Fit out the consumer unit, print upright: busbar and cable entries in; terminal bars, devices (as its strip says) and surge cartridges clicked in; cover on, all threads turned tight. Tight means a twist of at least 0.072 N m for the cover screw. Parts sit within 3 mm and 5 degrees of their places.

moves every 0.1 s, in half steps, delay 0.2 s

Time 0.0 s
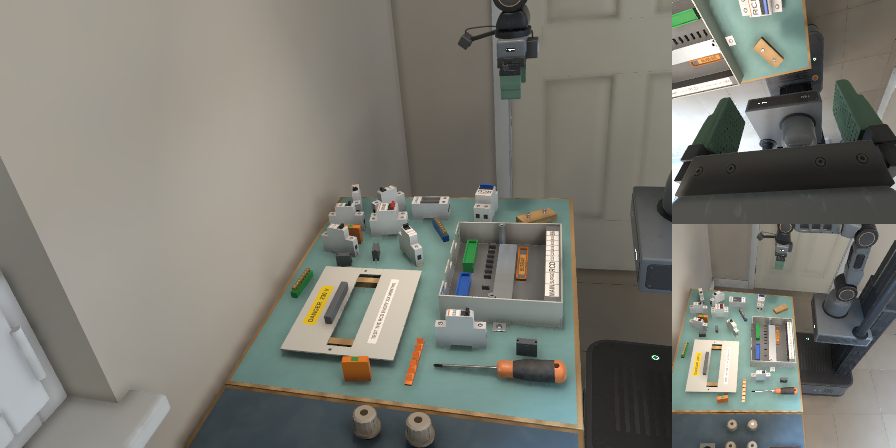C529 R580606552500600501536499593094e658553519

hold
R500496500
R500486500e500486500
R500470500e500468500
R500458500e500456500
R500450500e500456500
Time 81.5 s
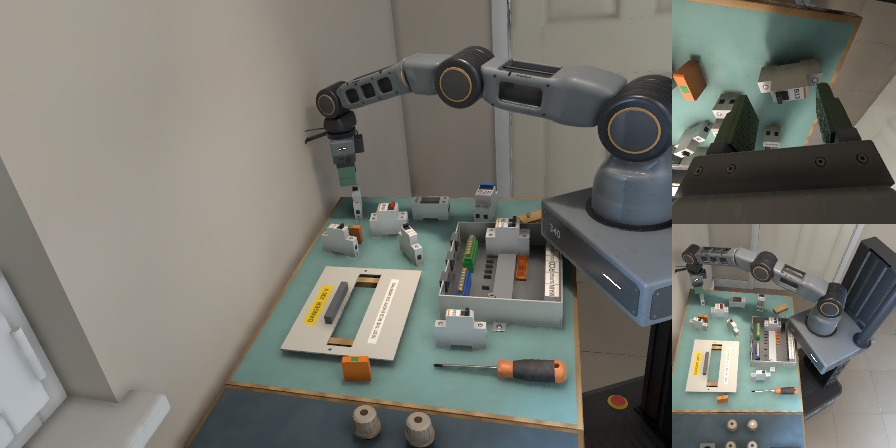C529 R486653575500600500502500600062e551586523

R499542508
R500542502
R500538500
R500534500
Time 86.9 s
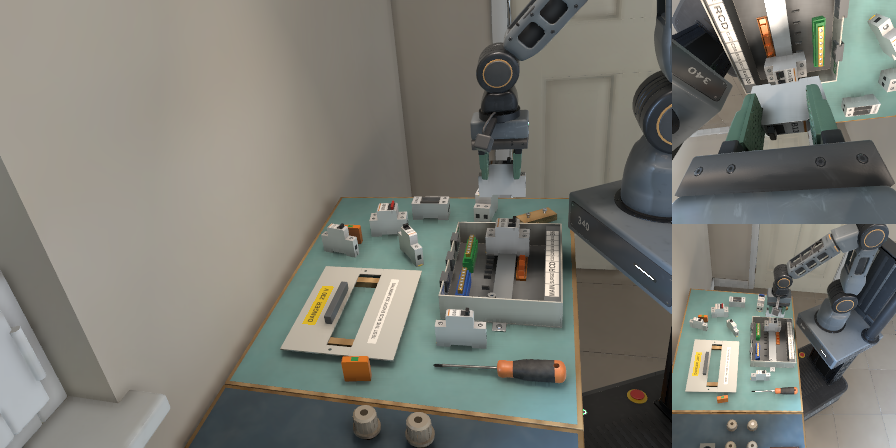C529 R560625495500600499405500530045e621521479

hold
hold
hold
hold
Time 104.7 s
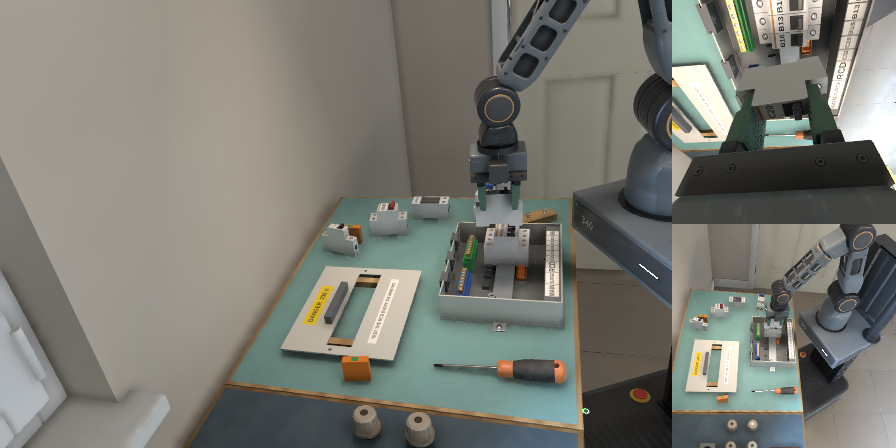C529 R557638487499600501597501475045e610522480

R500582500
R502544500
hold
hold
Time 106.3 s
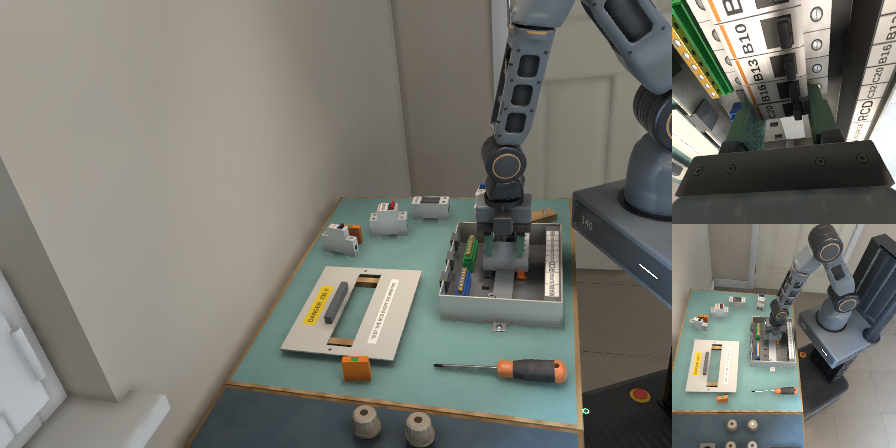C529 R558663487500600501595500470045e585533483

hold
hold
R498508500
R498498500
R498496500
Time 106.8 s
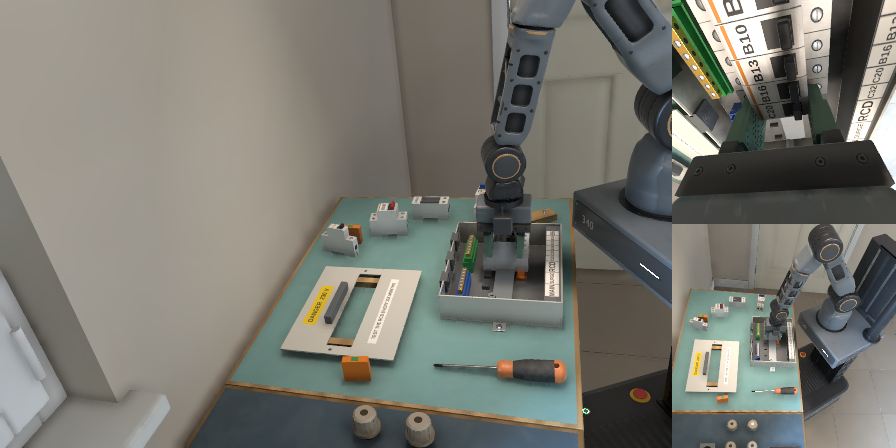C529 R558663487500600501595500470045e585533483

hold
R498494500
hold
R498496500500500500510
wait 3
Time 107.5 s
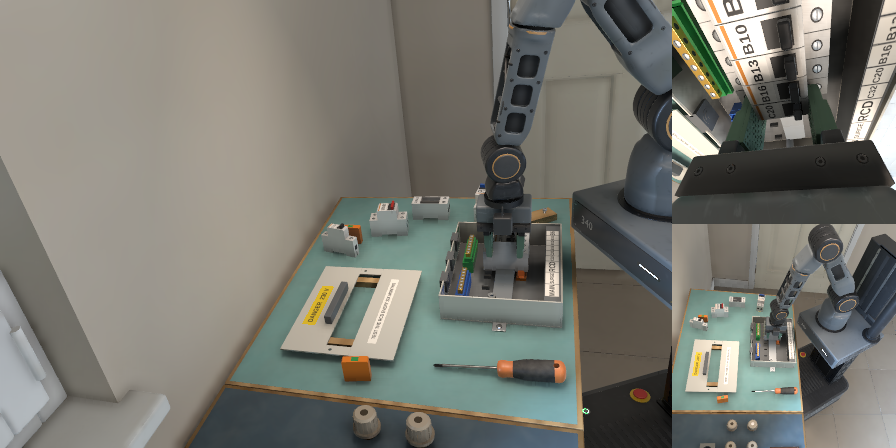C529 R558663487500600501595500470045e585533483

R502498500500500500500
hold
hold
hold
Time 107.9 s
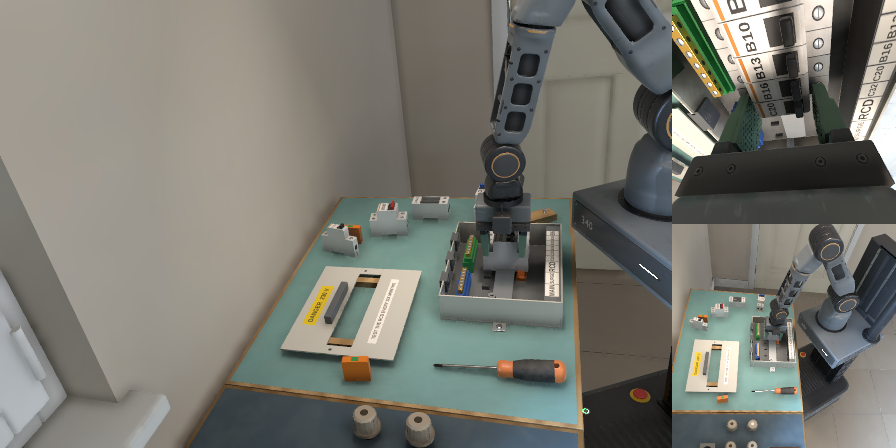C529 R558662487500600501595501470055e586532483

R500466500
R494434503500500500507
R470430516500506500500
R439450530500510500500
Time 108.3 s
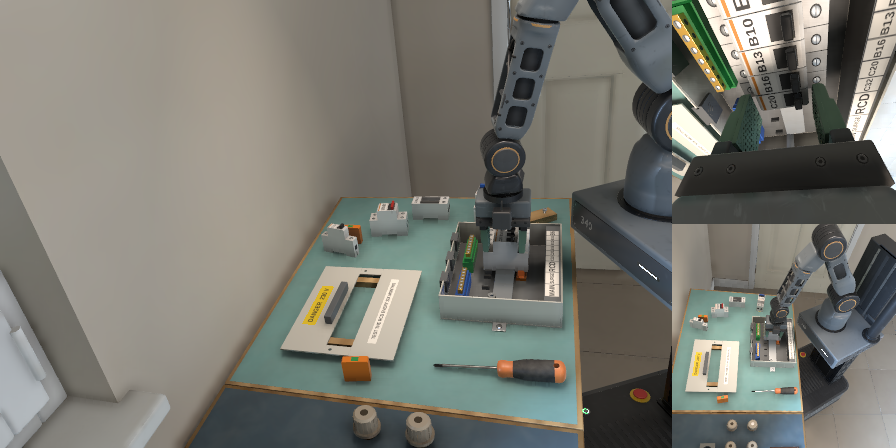C529 R558658488500600501595501470055e588531483

R411472543500512500500
R399490549500512500500
R393500551500512498500
R391504552500512500500
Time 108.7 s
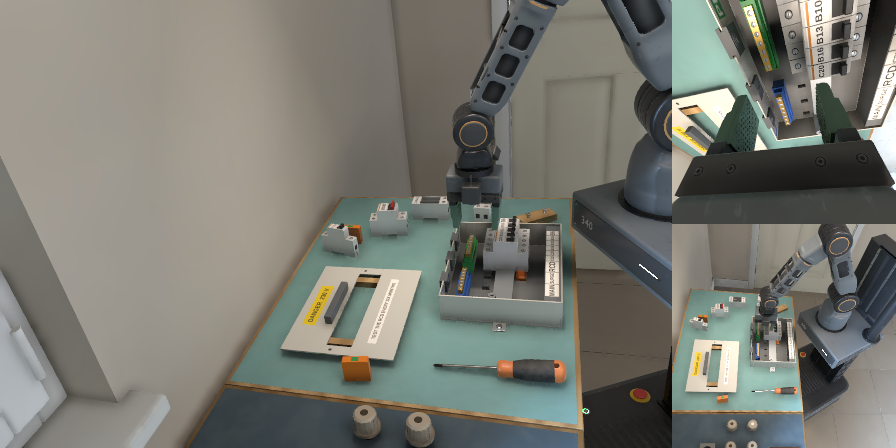C529 R544648495499600501593501463062e593528484

R393506551500512500500
R393506551500510502500
R391506552500508502500
R391508552500508502500
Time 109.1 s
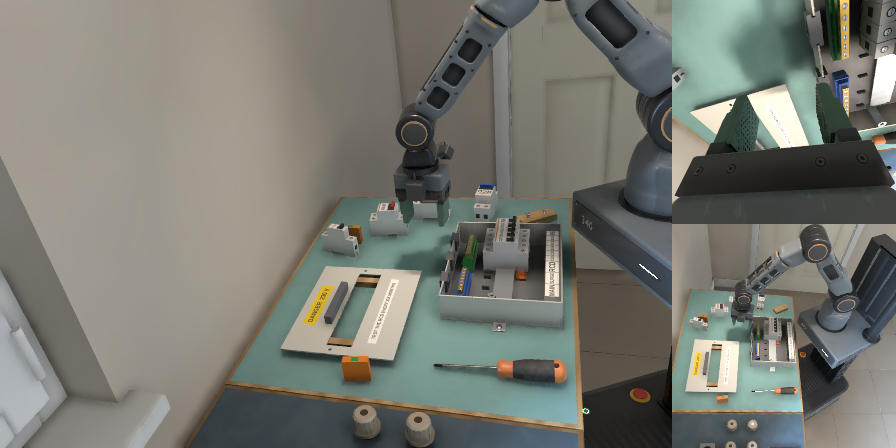C529 R521649506501600501589500455062e580537490

R393508551500508500500
R393510549500506500500
R395510549500506502500
R401510546500506502500
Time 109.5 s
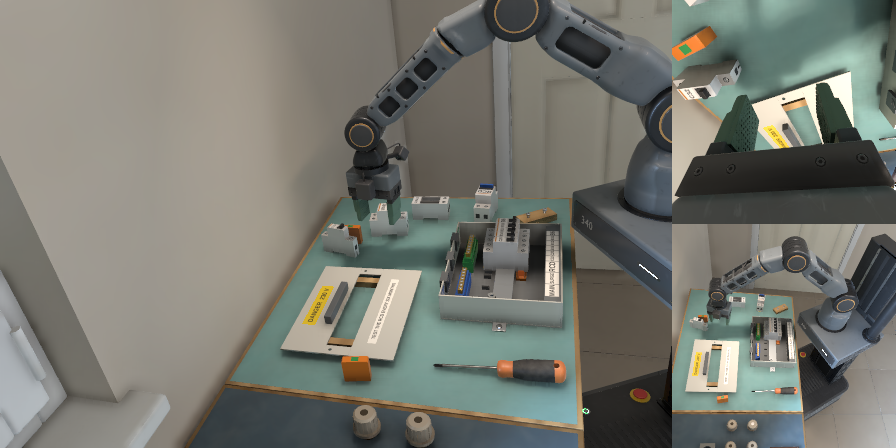C529 R498650517501600500587499450062e567552495

R418508538500506502500
R437506530
R466504516
R487502506
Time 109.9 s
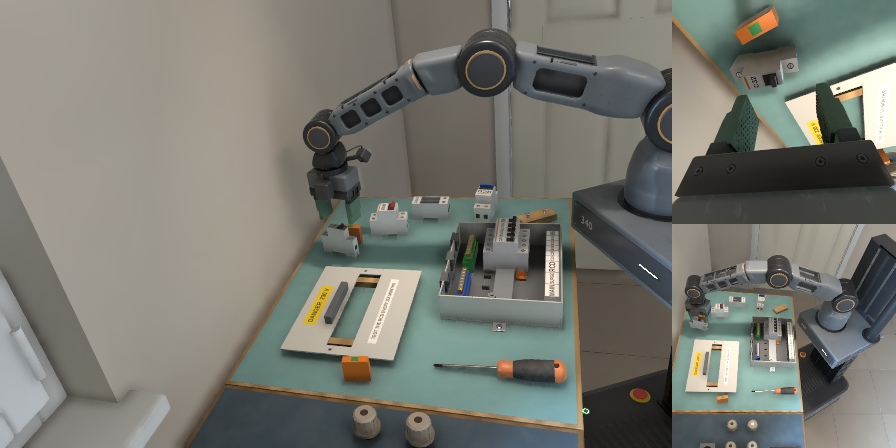C529 R479652526501600500584500446062e556574500

hold
hold
R498526500
R498552502
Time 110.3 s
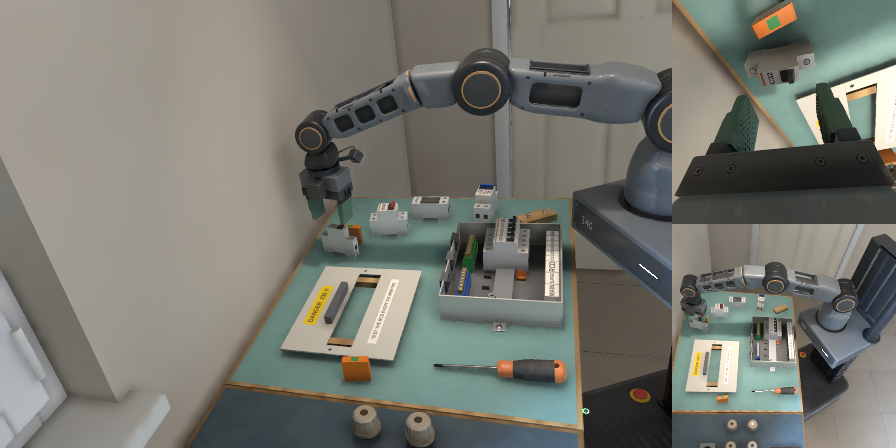C529 R476653528500600500584500446062e554582501

R496562502
R496554502500502502500
R498532502
hold
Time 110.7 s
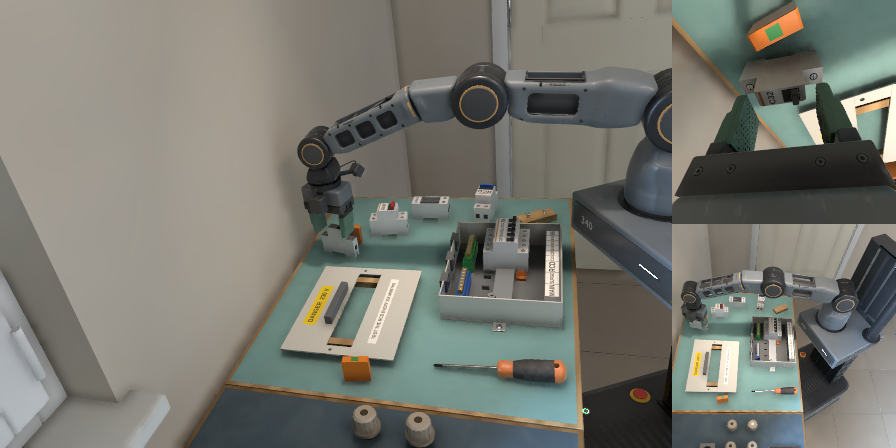C529 R475663528500600501584500446062e553588502

R500498500
R500500500500500500460
R500500500500500500460
R500500500500500500460
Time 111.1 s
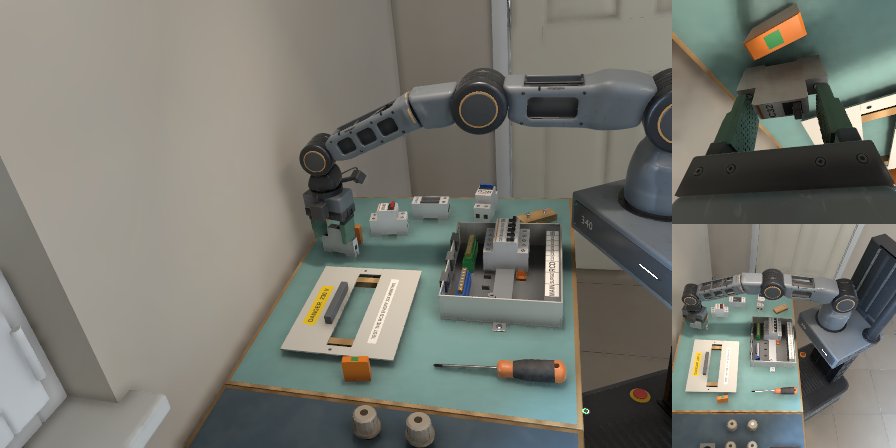C529 R475665528499600501584501445062e553591502

hold
R500500500500500500460
R500500500500500500460
R500500500500500500490
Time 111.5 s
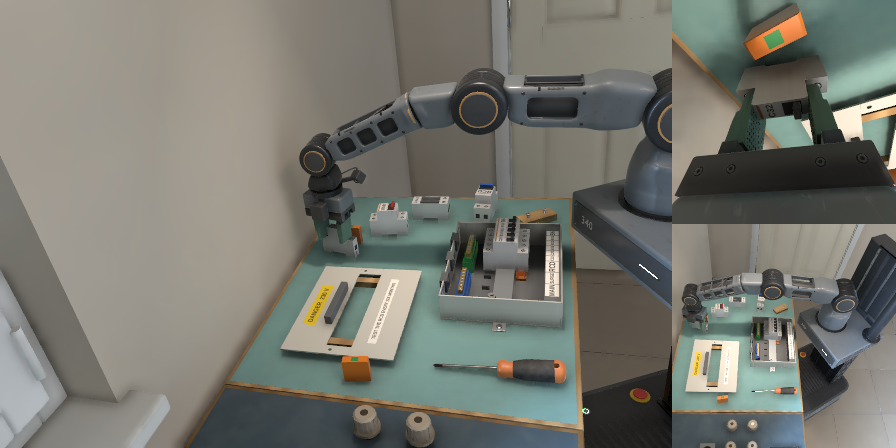C529 R475665528499600501584501445045e553591502

R500500500500500500490
R500500500500500500490
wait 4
R515476492
R532452482500498500500
R554444467500496500500
R573454457
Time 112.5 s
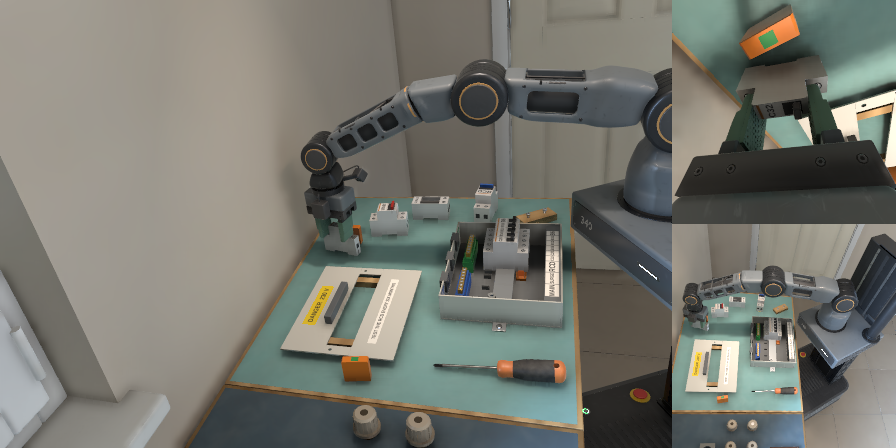C529 R477662527499600501584501446045e553587502

R589460451500496498500
R600460445500494498500
R604462443500494498500
R604464441500494498500
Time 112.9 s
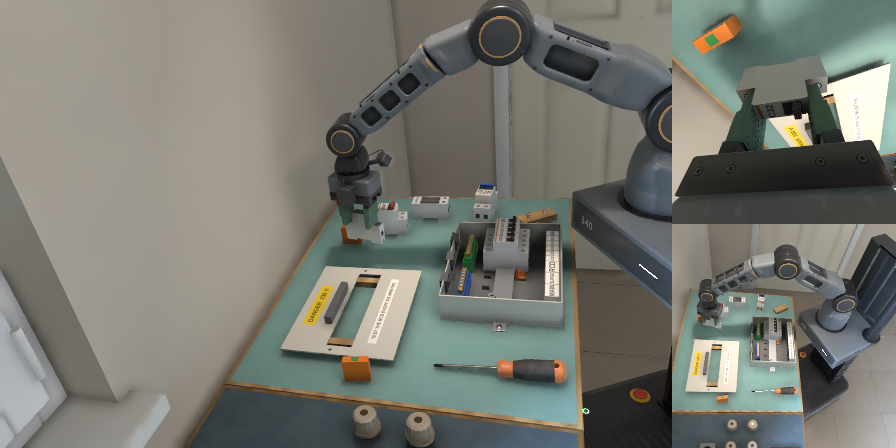C529 R493653518499600501586501448045e561561497

R604464441500494498500
R604466443500492498500
R606468441500490498500
R604470441500490498500
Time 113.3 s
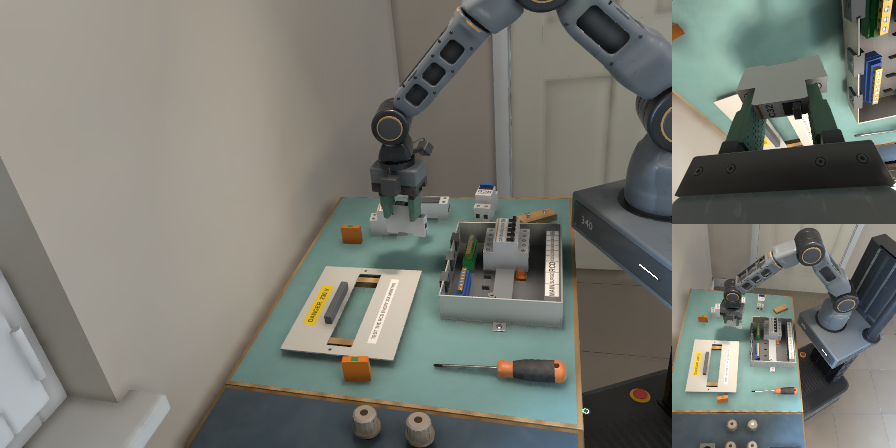C529 R515645505499600501588501452045e576541491

R606472441500490498500
R606474441500488498500
R606480441500484498500
R604490441498482498500
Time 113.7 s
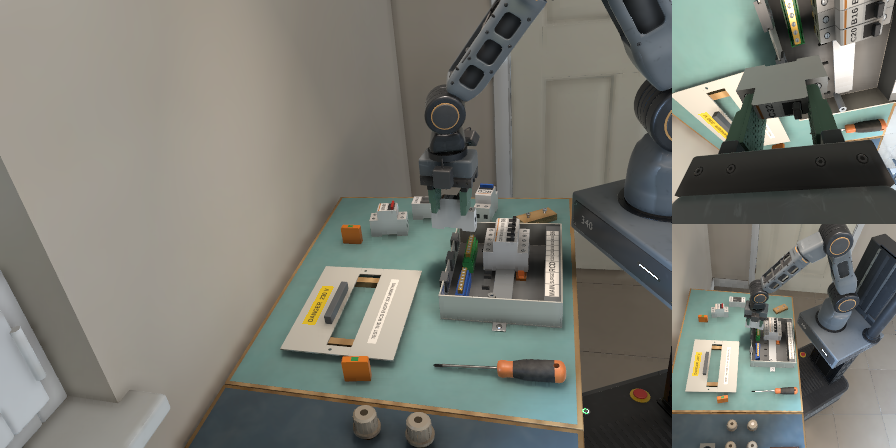C529 R538639493499600501591501459045e593528484

R577528456498486498500
R534580482
R506602497
R498590500
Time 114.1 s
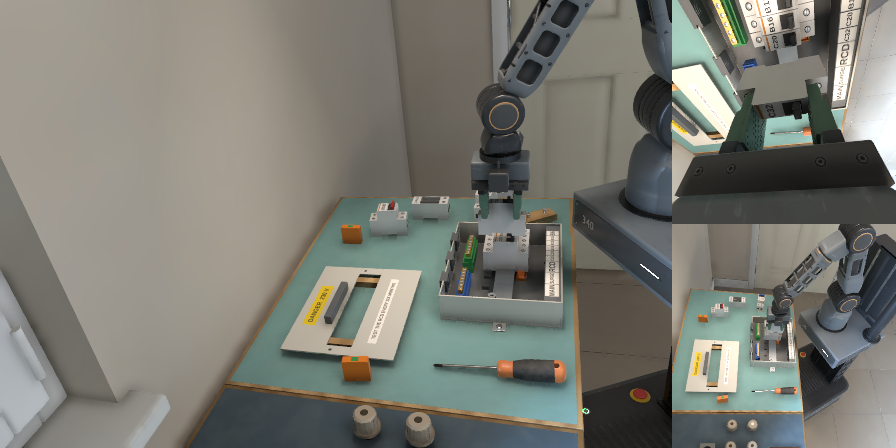C529 R556641482499600500595501469045e608523479

R500556500
R500524500
hold
hold
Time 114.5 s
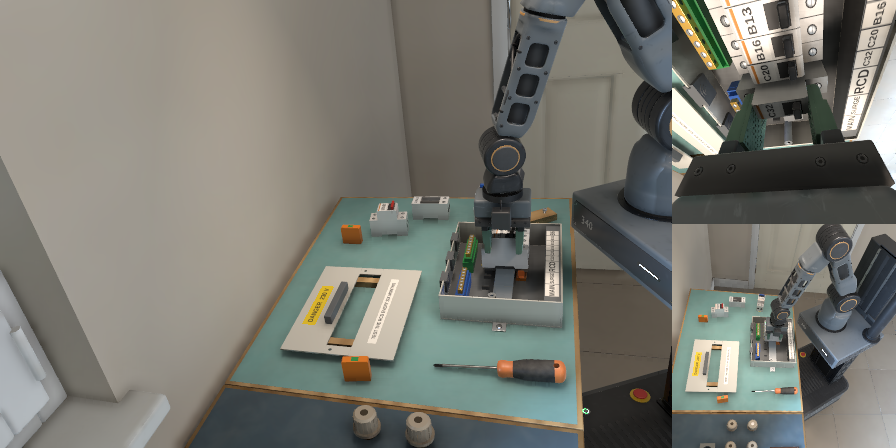C529 R556658482500600500595500469045e590530480

R500500500502500500500
R500506504
R501514506502500502500
R500520504
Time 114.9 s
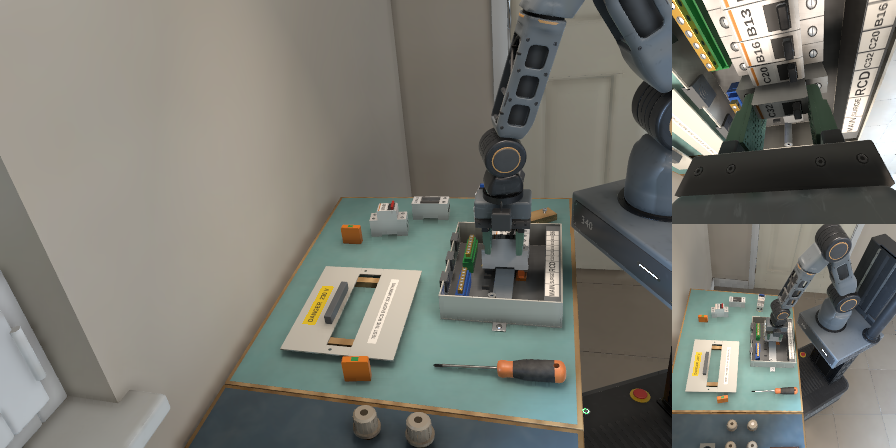C529 R556658482500600501595501469045e590530480

R502524502
R500520500
R500516500
R498516500
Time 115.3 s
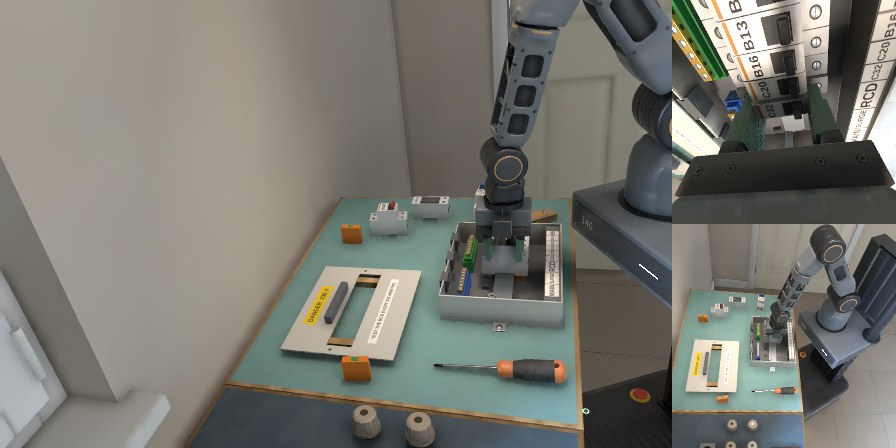C529 R557662483499600501595501469045e586532480

R498520500
hold
hold
R498508500
R498498500
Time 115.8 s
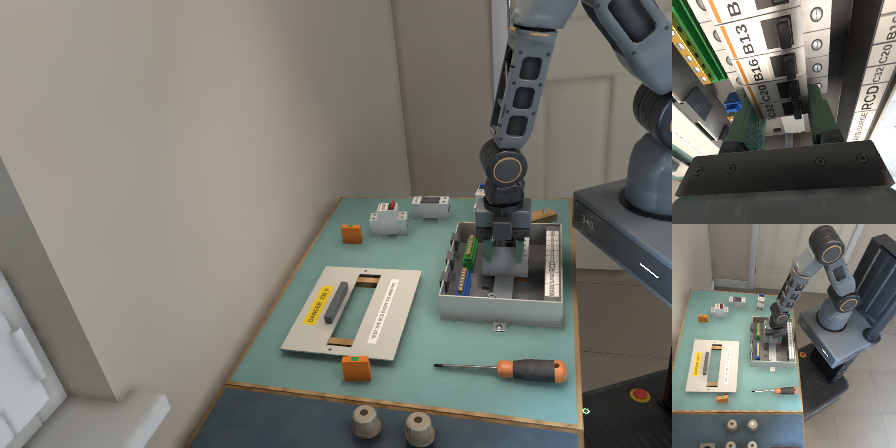C529 R557663483499600501595501469045e584533481

R498494500
hold
hold
R498494500500500500510
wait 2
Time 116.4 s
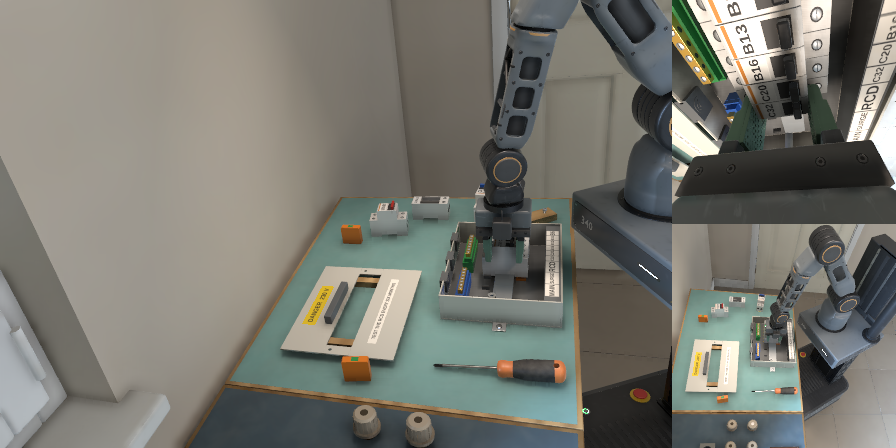C529 R557663483499600501595501469045e585533481

hold
R500496500
hold
hold
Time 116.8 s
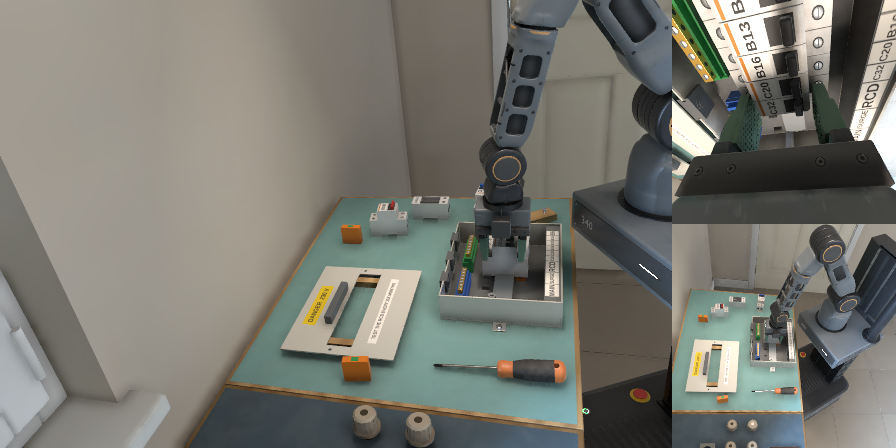C529 R556662483499600501595501469055e585532481

hold
R500468500
R501438510500494500507
R506436546500474500500
R508456586500452500500
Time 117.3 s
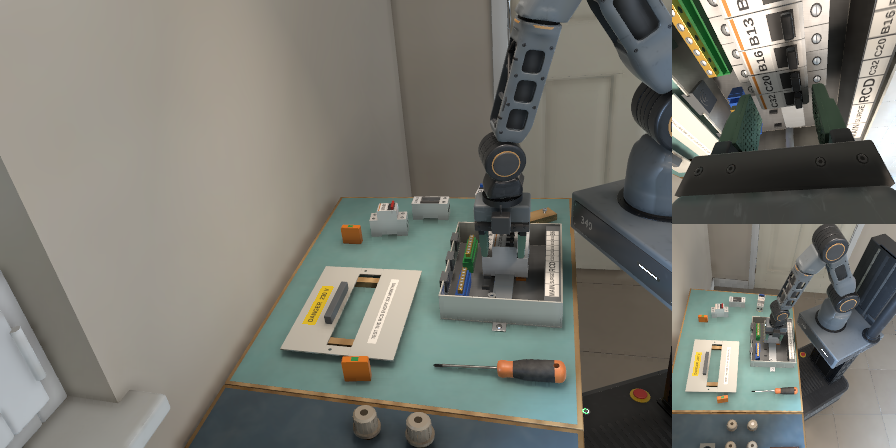C529 R556658483499600501595501470055e588531480

R509476610500438500500
R510488618500432500500
R512500617500428498500
R513506619502426498500
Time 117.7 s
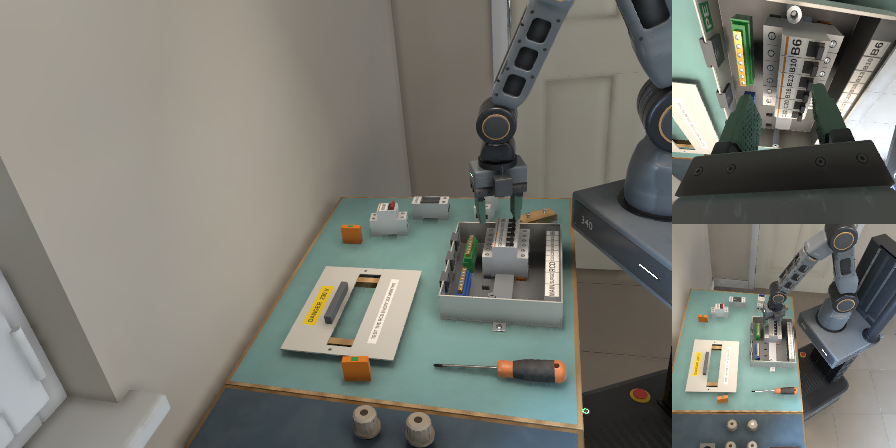C529 R558649502498600500600502505055e599526486

R512508617502426500500
R510510612502426500500
R509512608502426500500
R510512600502430498500
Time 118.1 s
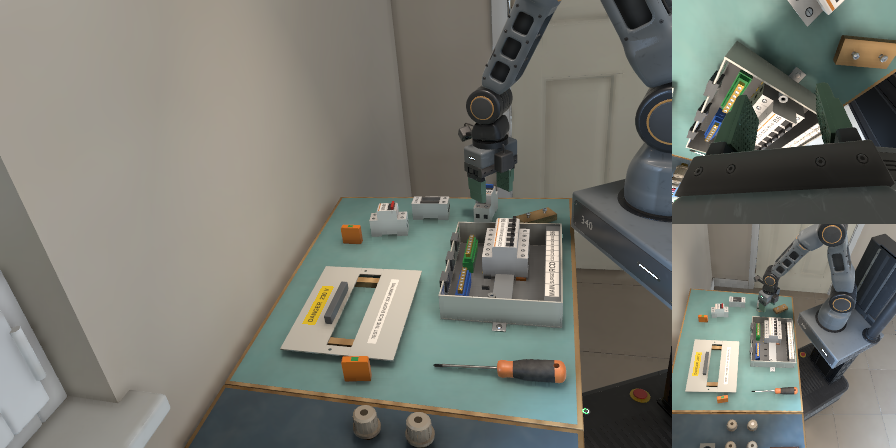C529 R561650526499600500583501555062e599528497

R510512581502442498500
R505510558502458500500
R502506532502476500500
hold
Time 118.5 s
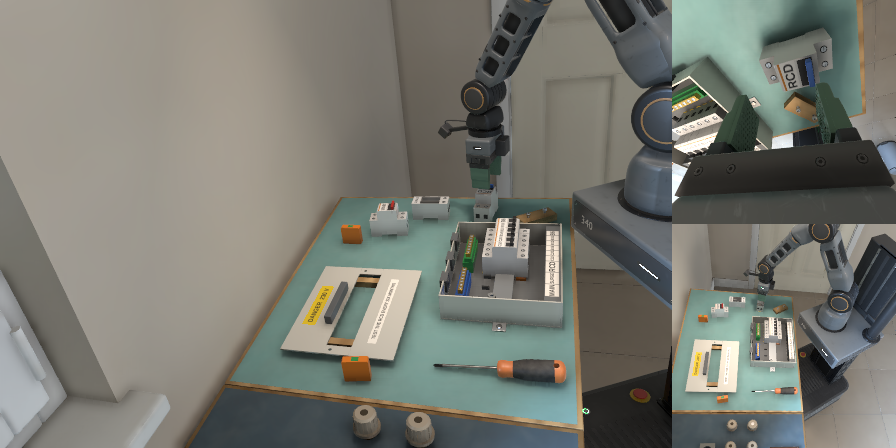C529 R563652545500600500550500587062e597533508

hold
R500500500
R500504500
R502528502
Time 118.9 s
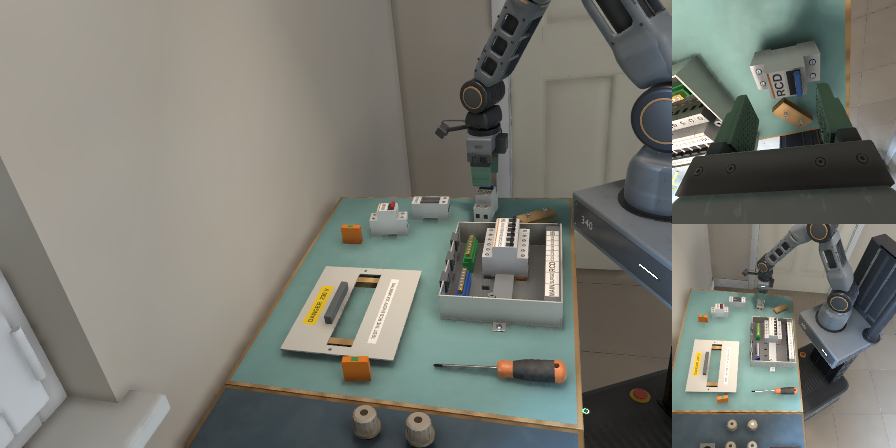C529 R563653548500600500544500590062e597534510

R502552502
R502560504
R502550504
R502530502
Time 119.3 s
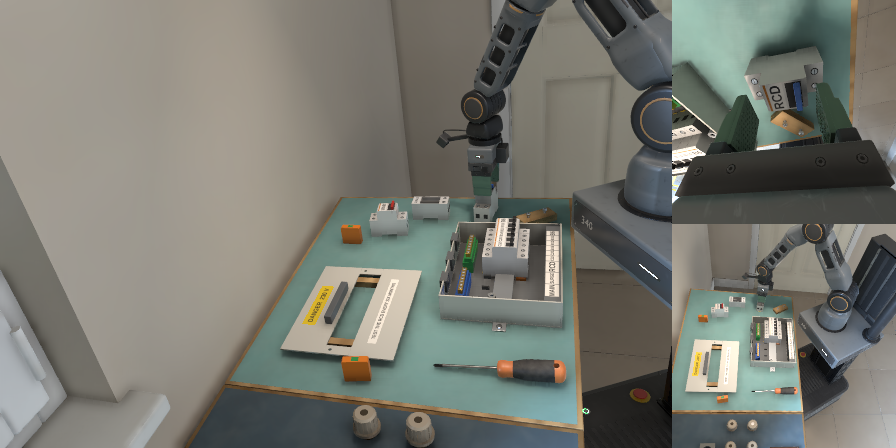C529 R563660548500600500544500590062e594537514

hold
hold
R500500498500500500460
R500500500500500500460
R500500500500500500460
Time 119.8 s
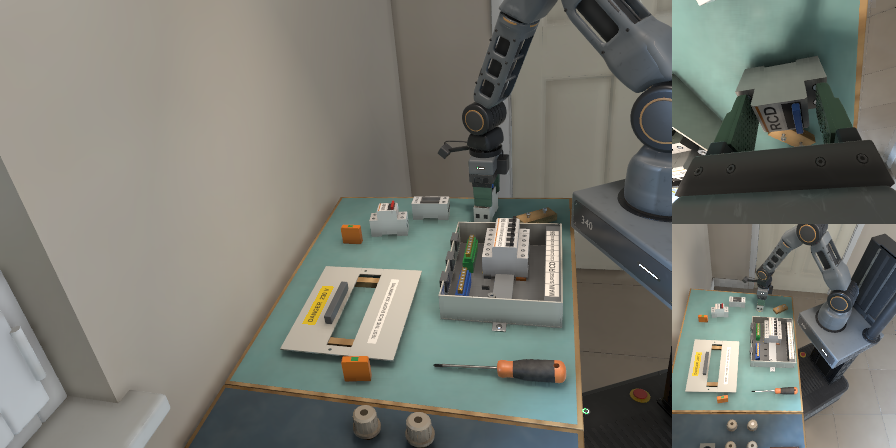C529 R564665548500600501544500590062e591541517

hold
R500500500500500500460
R500500500500500500460
R500500500500500500490
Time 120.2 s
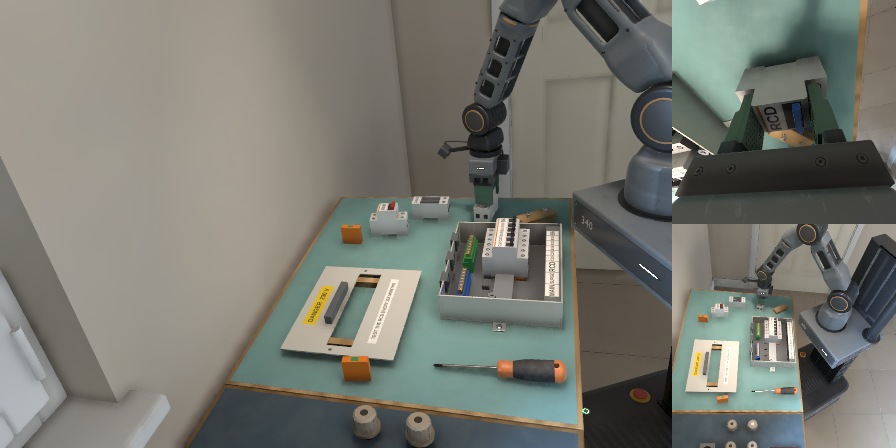C529 R564665548500600501544500590045e591541517

R500500500500500500490
R500500500500500500490
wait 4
R500466498
R499436492500506500500
R495426458500528500500
R490436421500554500500
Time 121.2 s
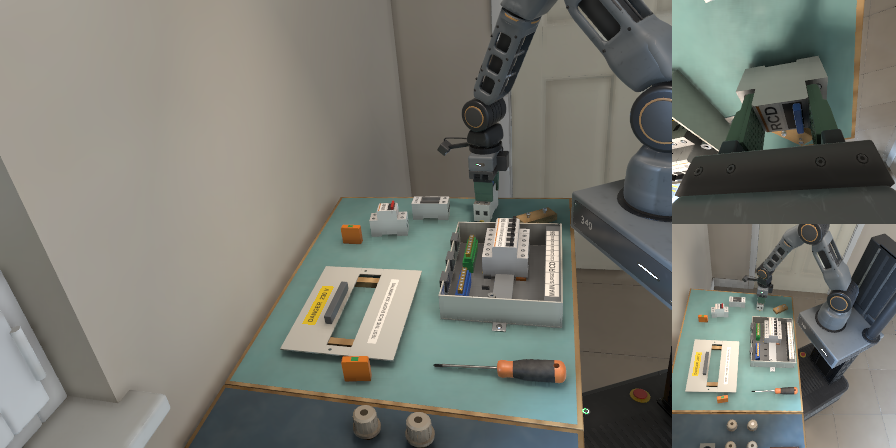C529 R564661548500600501544500590045e592540516

R487446395500568500500
R486454389498570500500
R486460389498568500500
R486464387500568500500
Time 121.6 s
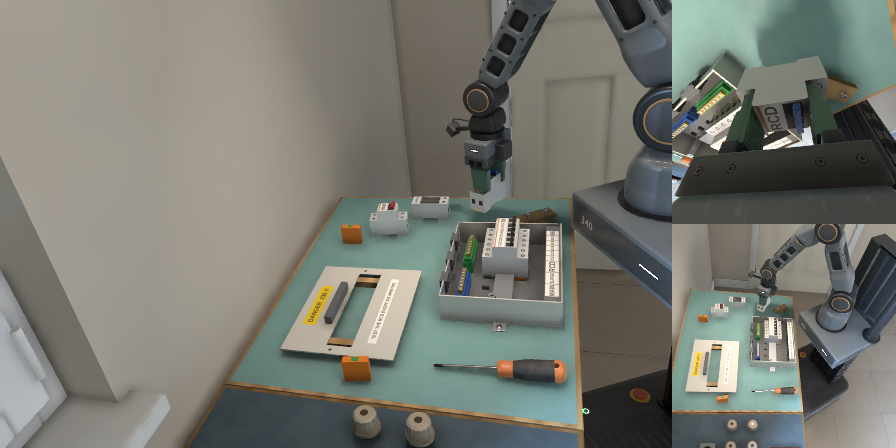C529 R562648531500600501575499566045e599530502

R486466387500566500500
R486468385498564500500
R486470385498564500500
R486476385500562500500
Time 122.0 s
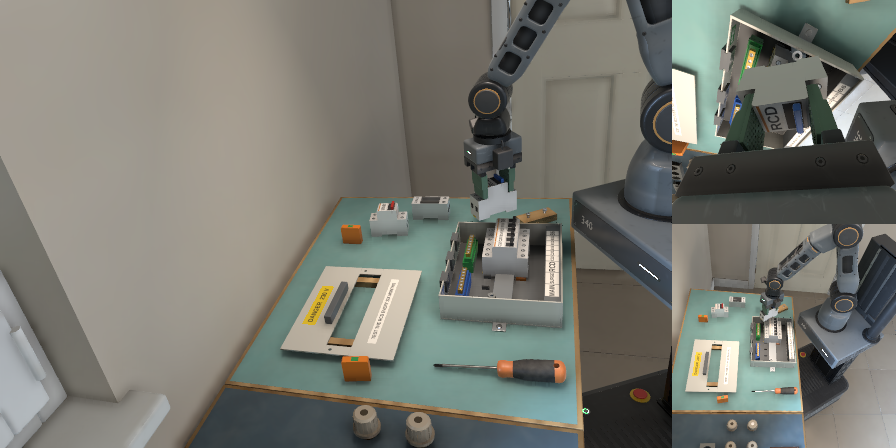C529 R558641507500600501597500523045e605524488

R486490387500560500500
R488510399498552500500
R492554436498532500500
R495592478
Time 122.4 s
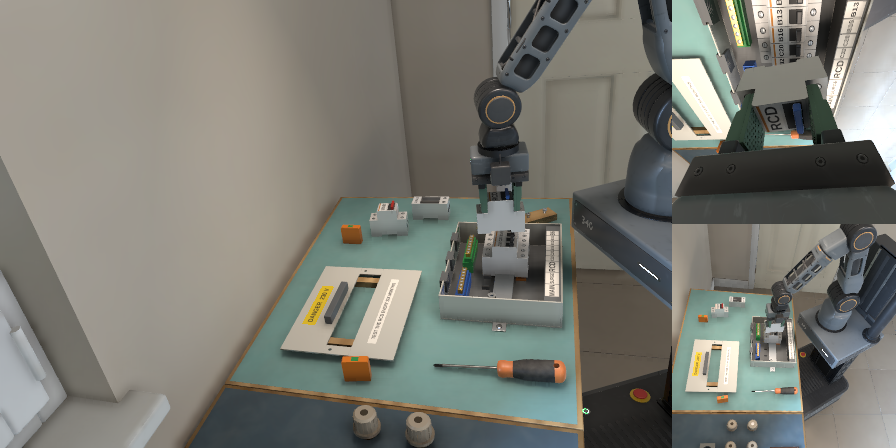C529 R556637483500600501598500479045e610522480

R498594498500504500500
R500574502
R502542500
hold
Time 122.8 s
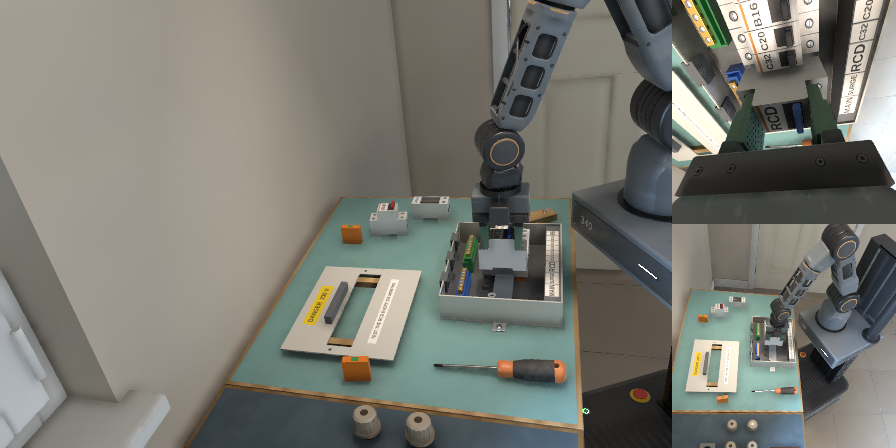C529 R555654478501600501595500469045e595527478

R498500500
hold
R500500500
R502502502500498500500
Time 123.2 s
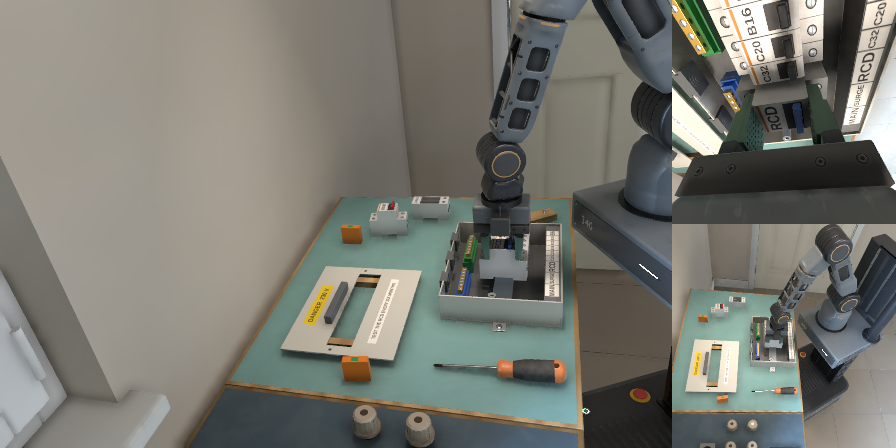C529 R555658478500600501595500469045e589530478

R502504504
R501508506
R500514504
R500520502
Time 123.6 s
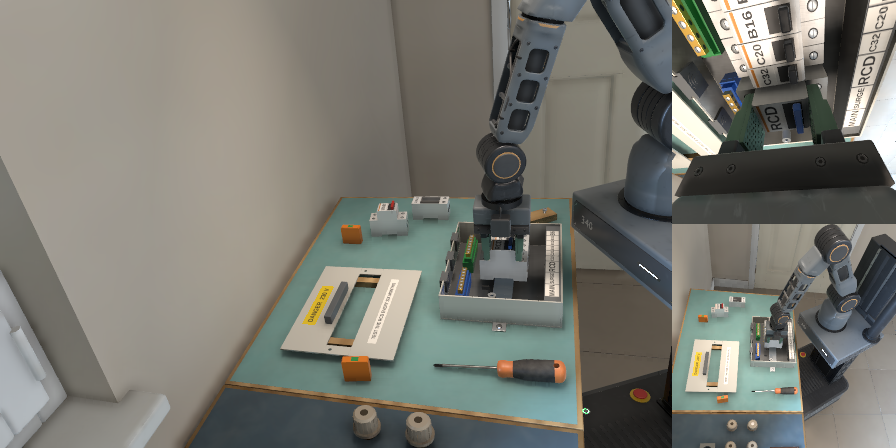C529 R555658478500600501595500470045e589530478

R500522500
R500518500
R500514500
R500518500
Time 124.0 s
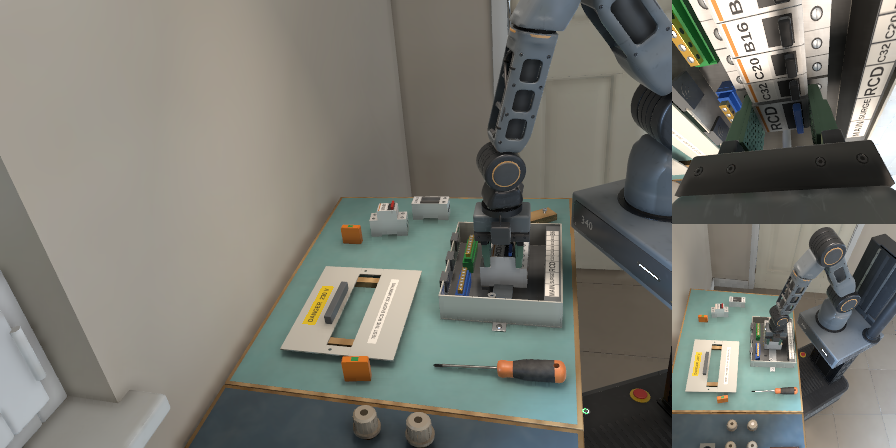C529 R555663479501600501595500470045e584533478

R500524500
hold
R500524500
R498522500500500500500
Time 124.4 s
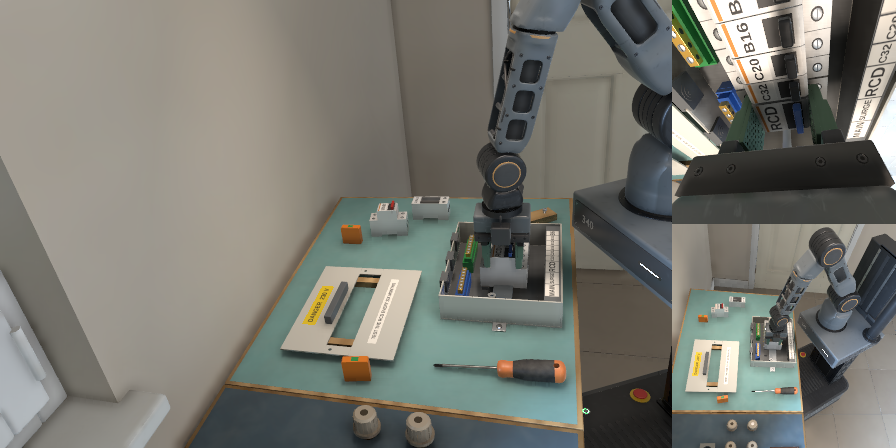C529 R555663479500600501595500470045e584533478

hold
hold
R498508498
R498498498
R498494498
